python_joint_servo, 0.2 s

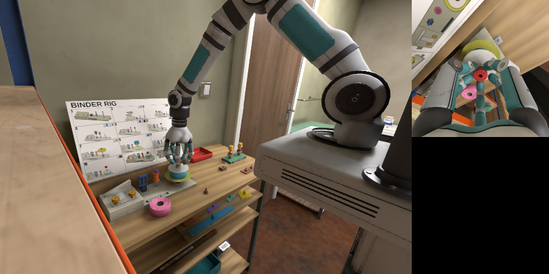R joints -16 39 108 0 34 -159, 548 143 115, 0 -1 -100, -100 7 0, 32, tips 0 -23 147, 22 -7 147, 15 20 147, -14 19 147, -22 -7 147. Torso joints 784. Base. Camera -32 563 458, 68 -66 -31, -68 -73 7
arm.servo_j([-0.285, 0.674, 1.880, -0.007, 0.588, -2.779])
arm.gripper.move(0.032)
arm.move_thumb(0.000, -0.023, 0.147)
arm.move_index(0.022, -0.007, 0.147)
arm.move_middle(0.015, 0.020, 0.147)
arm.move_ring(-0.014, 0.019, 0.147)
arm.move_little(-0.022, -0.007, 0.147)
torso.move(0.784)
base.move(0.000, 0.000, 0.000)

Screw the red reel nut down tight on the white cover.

arm.servo_j([-0.283, 0.673, 1.884, 0.001, 0.581, -2.937])
arm.gripper.move(0.012)
arm.move_thumb(0.000, -0.017, 0.147)
arm.move_index(0.016, -0.005, 0.147)
arm.move_middle(0.011, 0.015, 0.147)
arm.move_ring(-0.011, 0.015, 0.147)
arm.move_little(-0.016, -0.005, 0.147)
